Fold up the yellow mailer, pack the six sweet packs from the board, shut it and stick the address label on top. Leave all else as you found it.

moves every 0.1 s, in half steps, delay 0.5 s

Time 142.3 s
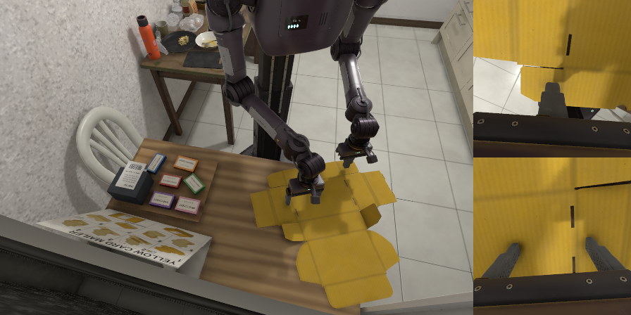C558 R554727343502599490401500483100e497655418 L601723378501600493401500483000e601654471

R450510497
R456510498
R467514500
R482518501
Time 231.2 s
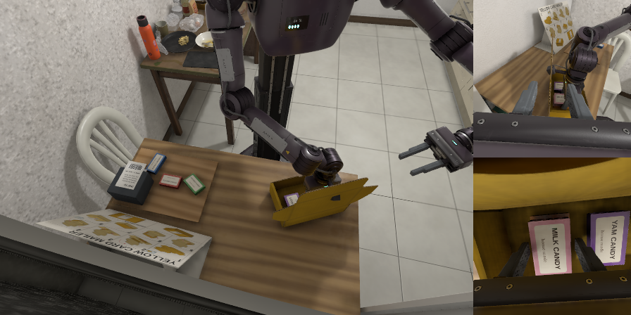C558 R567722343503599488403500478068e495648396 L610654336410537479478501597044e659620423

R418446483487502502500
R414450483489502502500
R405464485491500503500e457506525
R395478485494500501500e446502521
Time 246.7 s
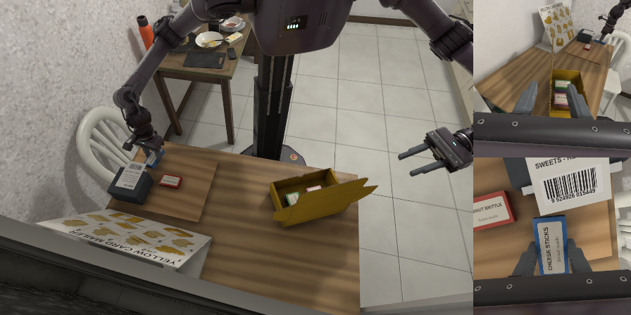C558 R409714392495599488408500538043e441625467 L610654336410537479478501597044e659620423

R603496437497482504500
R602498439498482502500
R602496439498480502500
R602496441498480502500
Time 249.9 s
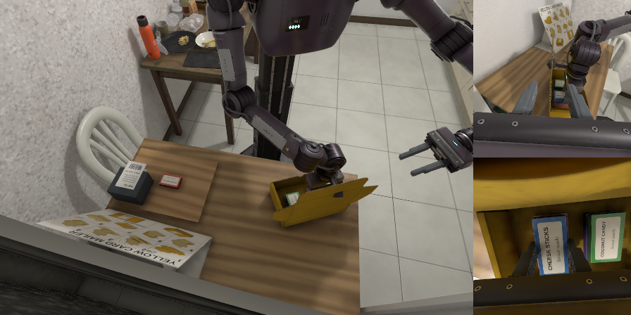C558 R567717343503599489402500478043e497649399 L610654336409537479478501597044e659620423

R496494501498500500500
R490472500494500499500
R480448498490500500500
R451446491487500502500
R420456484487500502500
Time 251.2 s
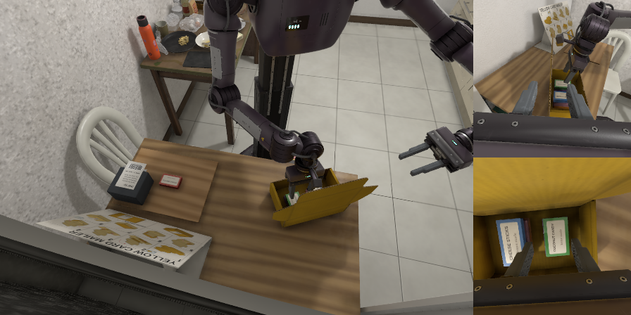C558 R542703338502597474403496478057e479653411 L610654336409537479478501597044e659620423

R381500528499474506500e401456529
R388500535503456509500
R391502542505450509500
R386502547505454507500
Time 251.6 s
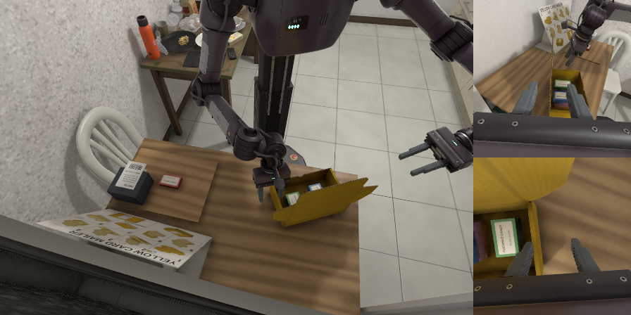C558 R515701335501595470403494478057e463650418 L610654336409537479478501597044e659620423

R384502548503456507500
R384502548503456507500
R383502550503456509500e453428547
R384500548503456509500e468440545
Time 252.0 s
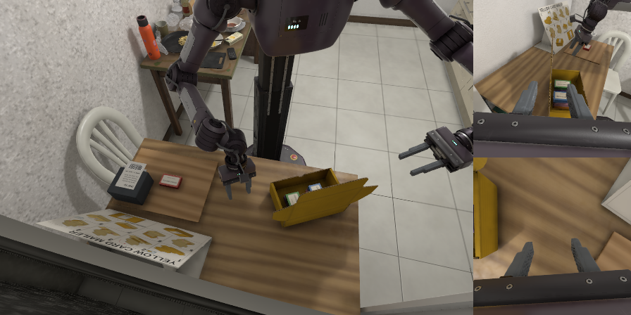C558 R492702340503595470409491461057e446642424 L610654336409537479478501597044e659620423

R386502549503456507500
R384502548503456507500
R383502550505456509500e491468527
R392500548503460509500e500486522
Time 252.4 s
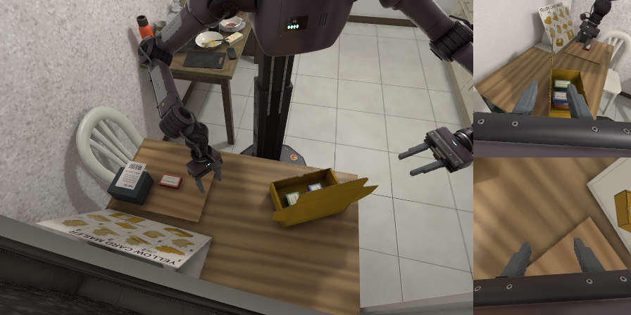C558 R467702350508596475429488431065e428624435 L610654336409537479478501597044e659620423

R434500529501476506500e503498515
hold
R500498502
hold
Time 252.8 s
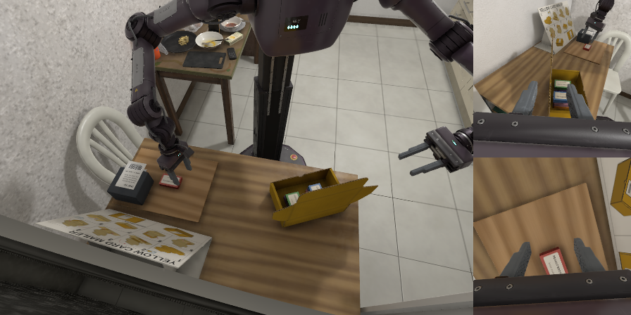C558 R438703362510598481460486409065e422610446 L610654336410537479478501597044e659620423

R502504502502500500500
R502530502509500497500
R502554502517500497500
R500560500518498499500
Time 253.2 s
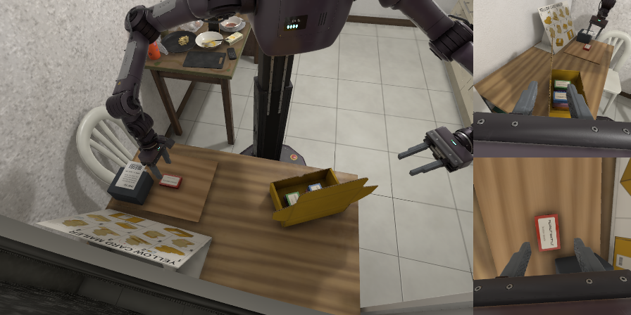C558 R426703367510598483475486404065e423610449 L610654336410537479478501597044e659620423

R500558500516500499500
R499550504
R501540504502500500500
R503534507
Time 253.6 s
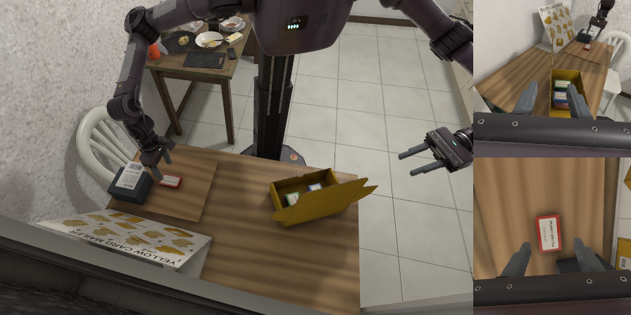C558 R426706367511598486475489404065e422610446 L610654336410537479478501597044e659620423

R501526504
R502514502
hold
hold
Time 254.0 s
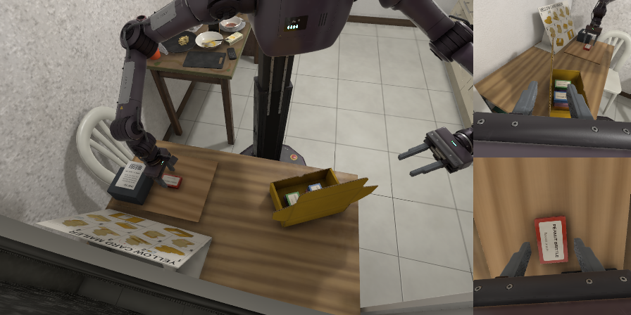C558 R426720366512599498475501403065e422615433 L610654335410537479478501597044e659620423

R502498500500500500473
hold
hold
hold
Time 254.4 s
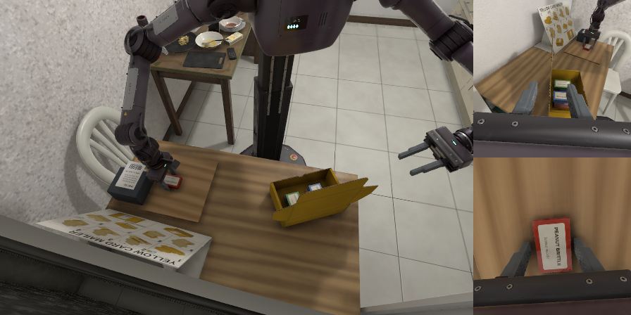C558 R426725367512599498475501403065e423617432 L610654336410537479478501597044e659620423

hold
hold
R499496504
R499484504
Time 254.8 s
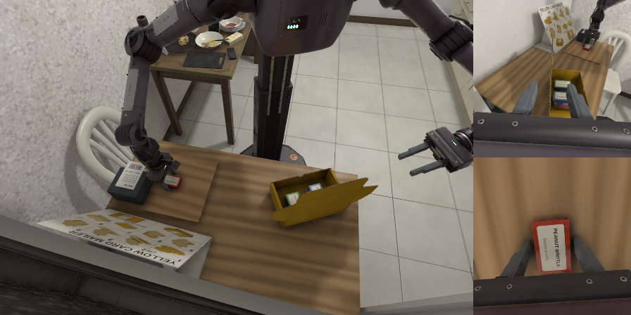C558 R426725367512599498475501403064e424617432 L610654336410537479478501597044e659620423

R502470502
R502464502
R500466502
R502478502
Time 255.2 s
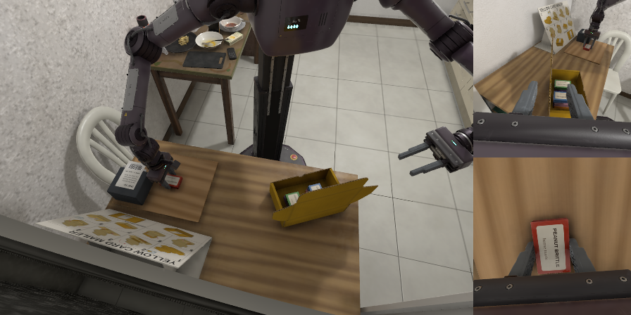C558 R426725367512599498475501403049e424617432 L610654336410537479478501597044e659620423

hold
hold
hold
R502458502490500500500e495484530
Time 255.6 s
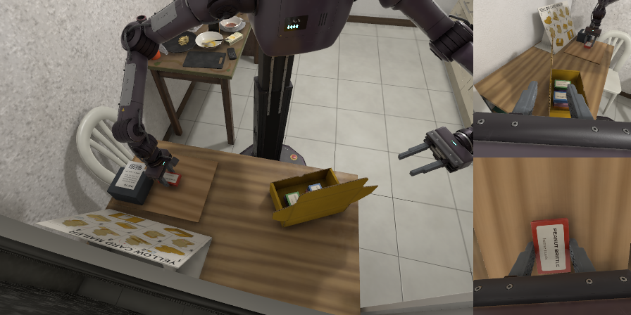C558 R426719367511599497475500403049e422614433 L610654336410537479478501597044e659620423

R506418501482502501500e495472562
R527422497484510501500
R554448483486520500500
R583472468491530496500
R601488459495538495500
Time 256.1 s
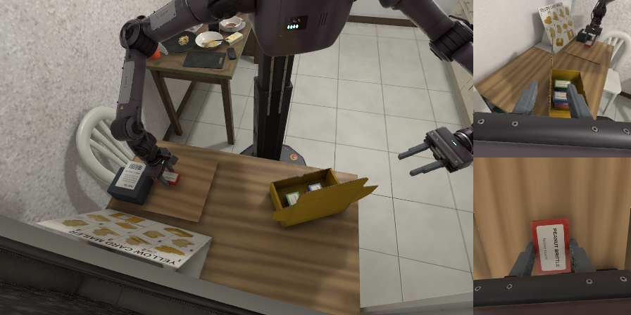C558 R426718367512599498475501403049e421613433 L610654336410537479478501597044e659620423

R610496454497542493500
R609496456495542493500
R609494458495540493500
R611494461495540493500
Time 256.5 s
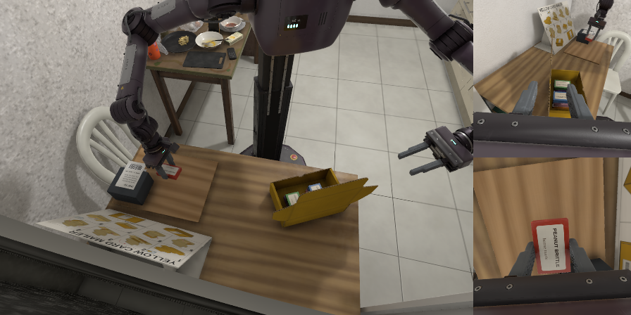C558 R432703365510598485468489406049e422610445 L610654336410537479478501597044e659620423

R609496460495542493500
R609496458495542493500
R609496456497542491500
R607496458497542491500
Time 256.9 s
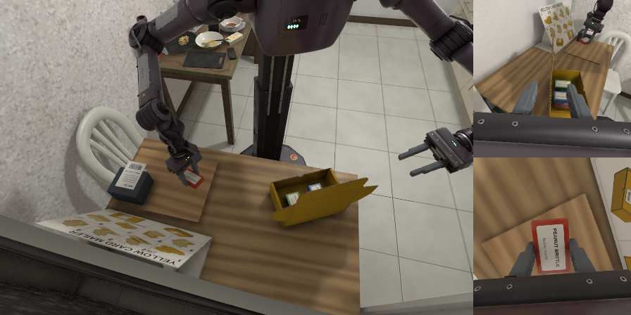C558 R455702355509597479440488421049e425619439 L610654335410537479478501597044e659620423

R604494464495542493500e594566454
R601496471495544493500
R603498482499530496500
R610498489502512498500
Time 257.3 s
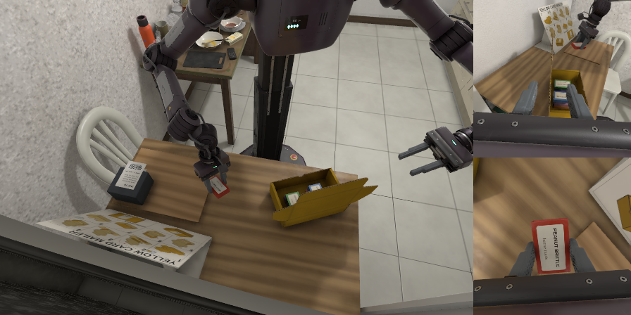C558 R482701344505596473416489447049e439637425 L610654336410537479478501597044e659620423

R616498498502502498500
R616500508504500499500
R613504514506498499500
R609510515509498497500
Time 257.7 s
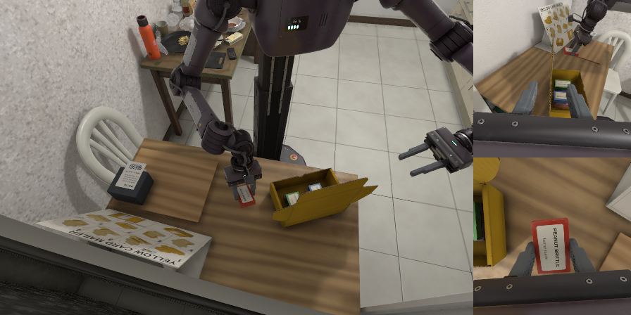C558 R502701337501595470404493474049e454647419 L610655336410537479478501597044e659620423

R577534514515500497500
R537560509521500496500
R509560504519498495500
R498542500511500496500e499488471
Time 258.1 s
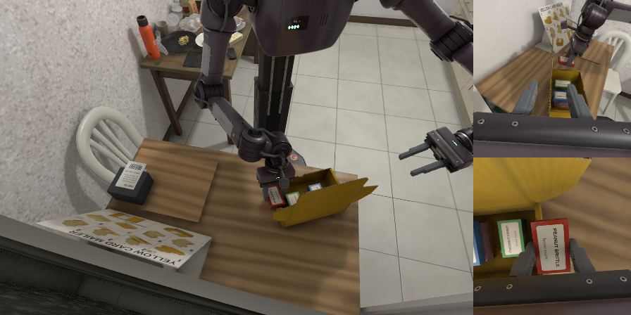C558 R531701336501596473402495479049e479653410 L610654336410537479478501597044e659620423

R496528501504500499500
R495520503502500500514
R497510504
R498502502
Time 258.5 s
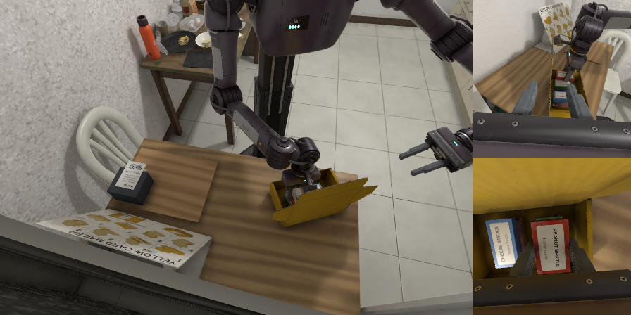C558 R546711338502599485402499478049e487652405 L611654336409537479478501597044e659620423

hold
hold
hold
R498496502
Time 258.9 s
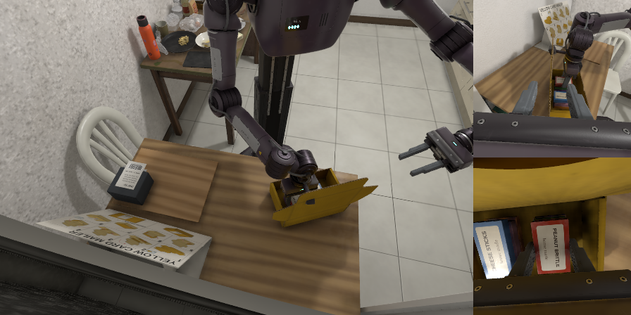C558 R545717338503599489403500478049e485651402 L610654336409537479478501597044e659620423

R500476502496500499500
R500450502490500500500
R484434501479500502500
R464428500473502503477
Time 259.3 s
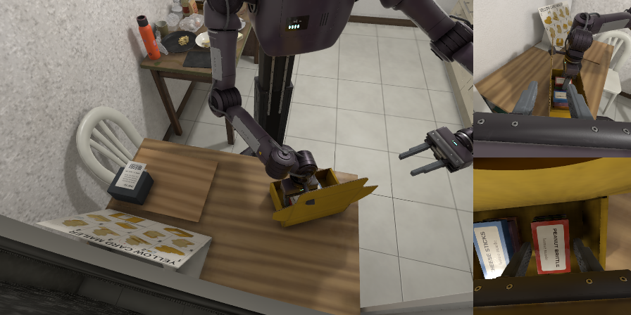C558 R545717338503599489403500478063e485651402 L610654336409537479478501597044e659620423

R431442498475500502500
R400462492482500499500
R384472490484500499500e393474518
R384474490484500499500
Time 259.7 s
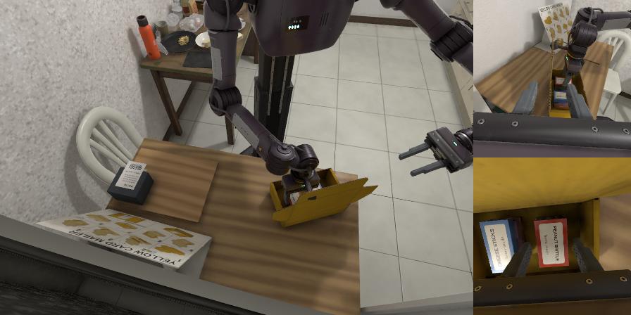C558 R545708338502598480403498478063e484652406 L611654336409537479478501597044e659620423

R424482495490500498500
R472492499496500499500
hold
hold
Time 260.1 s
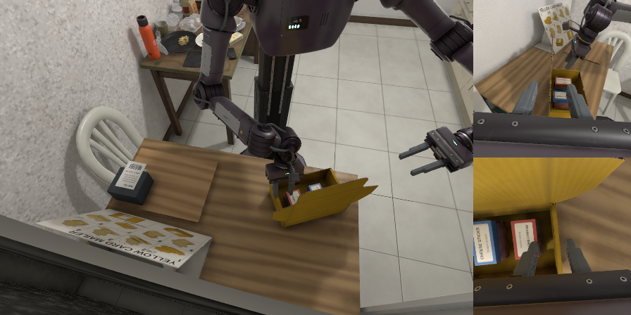C558 R526698336502594465402494479040e465650412 L610654336409537479478501597044e659620423

L468512494e495502493
L435524486e492506488
L424526484502500500500e489506484
L428526483e487504479
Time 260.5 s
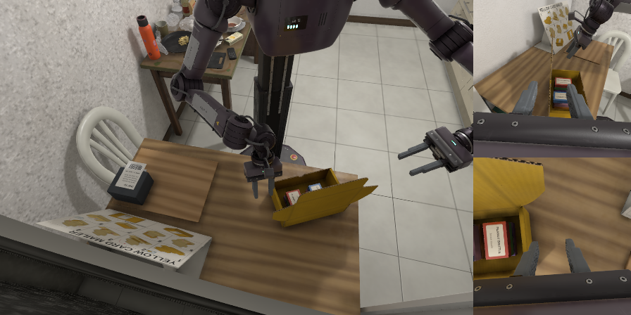C558 R515696335503592461402494479040e454645414 L610654336410537479478501597044e659620423

L435524486e483510479
L443522490
L449520491
L454516494500500500460
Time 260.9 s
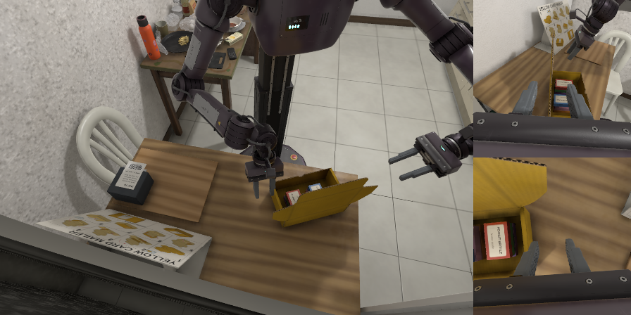C558 R516696335502592461402493479040e454646414 L600659333409537480478500598044e658621422

L472510497500500500460
L490502500500500500460
hold
L501498504
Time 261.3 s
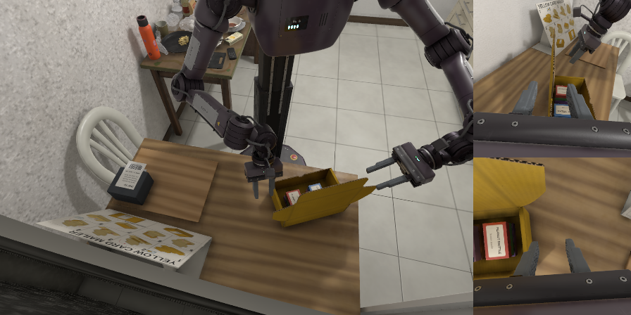C558 R516696335502592461402493479040e454646414 L587664330409537480478499598044e654624418

hold
hold
L498498502498500500468
hold
hold
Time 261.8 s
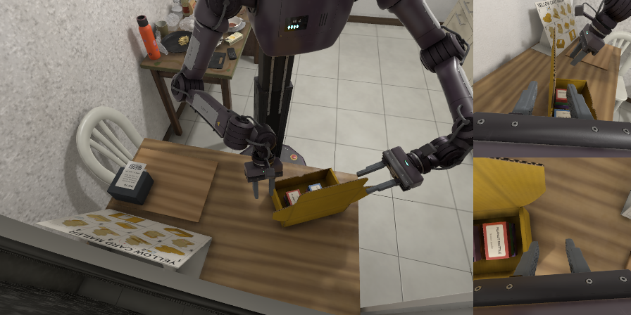C558 R516696335502592461402494479040e454646414 L583666329409537480478499598044e652625417

L499498504
hold
hold
hold
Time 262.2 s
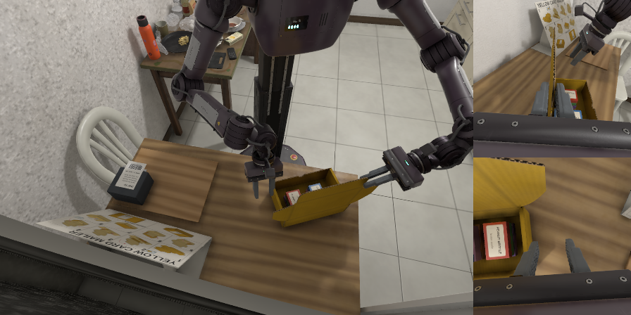C558 R516696335502592461402493479040e454646414 L583666329409537480478500598003e652625417

hold
hold
hold
hold
L499498506496502497500
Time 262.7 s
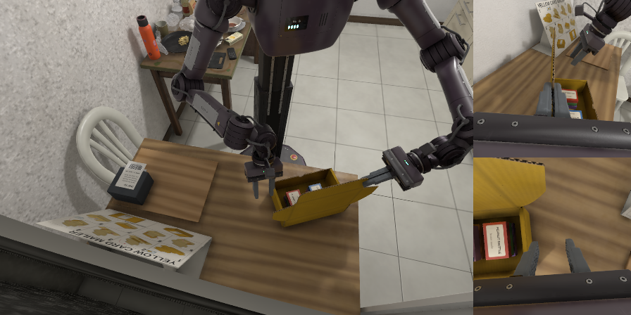C558 R516696335502592461402493479040e454646414 L583666329409537479478500597002e652625418

L496502522473502493500
L491504539448500487500
L489506549438500485500
L490510543436500485500
L492512531434500484500
R498498498498496500503 L494514523432500484500
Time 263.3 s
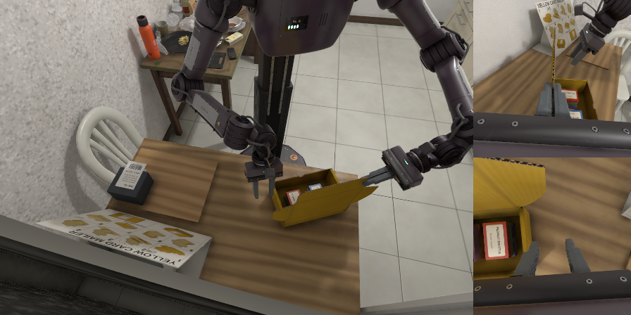C558 R516696335502592461402493479040e454646414 L583666330410537478478504597002e652625418

R495486493492474501500 L495514517432500484500
R492470488482452501500 L495516515434500484500
R488462488477440502500 L496518513434500484500
R488462488477438502500 L496518509434500484500
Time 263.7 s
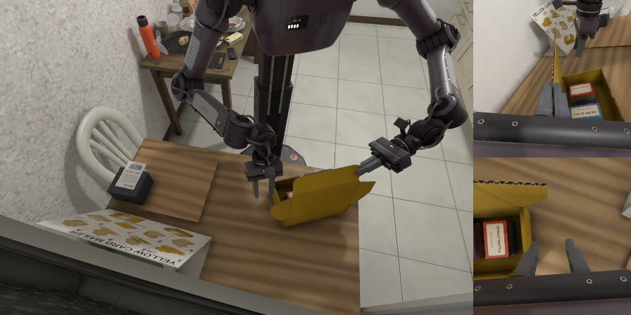C558 R516696336502592461402493479040e454646414 L581667339413532462481549585002e658628436

R490464486478438500500 L497518506434500484500
R492464486478438500500 L497520504434500484500
R492462486478440500500 L498520502434498484500
R492466486477440502500 L500518500434498484500
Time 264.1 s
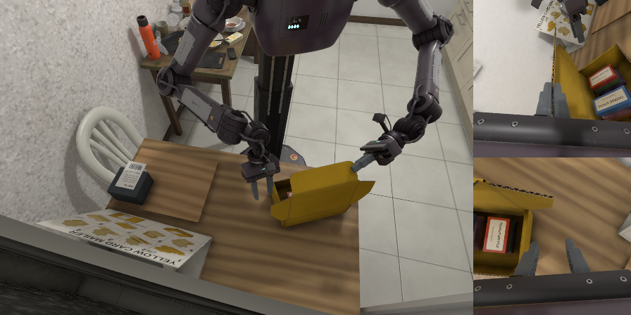C558 R514691333514587453413488452043e440635412 L580671343417517447489589545002e659629449

R492472488477440502500 L501518496434498484500
R495478485480440498500 L501516494434498484500
R498486479494444491500 L501516494434500484500
R501494474509450485500 L501514492436500485500
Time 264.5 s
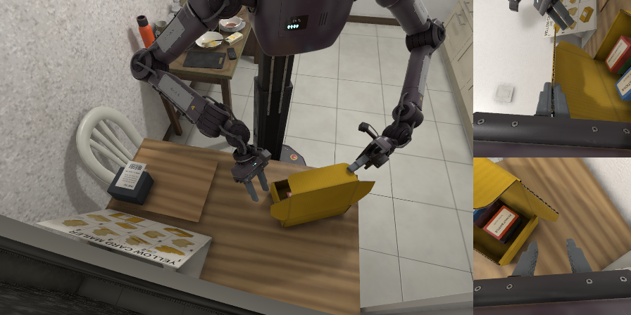C558 R513683330537579451444477421043e428620412 L580675344417498444500600497002e655633449

R507506471522458481500 L502512490442500486500
R513518472530464479500 L502510490445500488500
R516518478530470481500e570512401 L501506494457500490500
R513514484523478486500e558492415 L500502498
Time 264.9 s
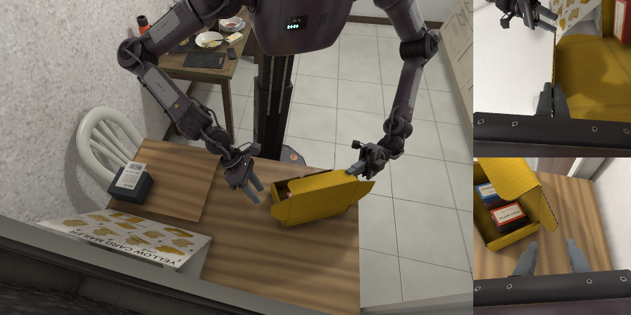C558 R511678326558573463483466407043e425614410 L580679343416480449511586449002e650637441

R506510489516484491500e551486428 L499498504494498499500
R505510493516486493500e559484429 L499498506
R507512493516486491500e572476423
R506512489514486492500e590468416 L500498502500500500500
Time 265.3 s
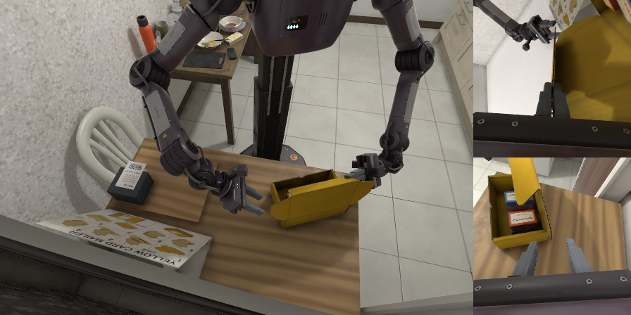C558 R513681319573567492504483402043e434620397 L581681340414470458517561422002e645639432

R502504488507490495500e574472440 L500494502520500503500
Re535488474 L499488504543500510500
R497498506 L501484508553500511500
L498484512555500512500
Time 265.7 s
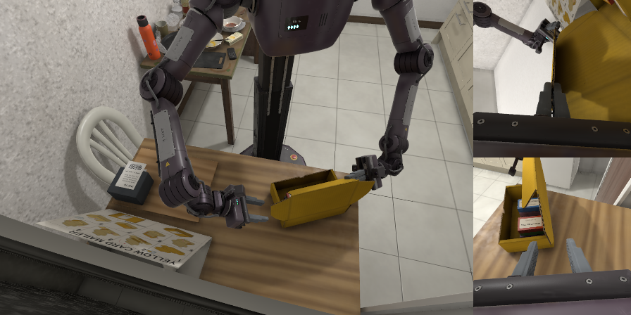C558 R515684317579561511517496401043e446617381 L581682340414469459518556419002e644640430

L499482506555500512500
L502482500557500512500
L503482496555502512500
L502482498555502512500
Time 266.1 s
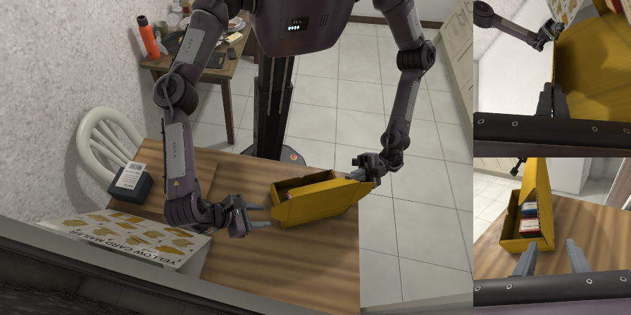C558 R515685314580557518522500403043e458613369 L581680340416475453515573434002e646639434

L503482496555500512500
R501496506 L501482496555500512500
L503482492557500512500
L504482491555500512540
